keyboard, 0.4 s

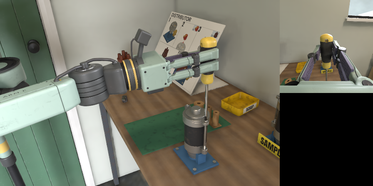R 121 186 490, 97 -6 22, 22 0 -98, 31. Base. Camera 497, -4 47 88, 100 9 0

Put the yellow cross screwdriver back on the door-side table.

> w2 e14 x31
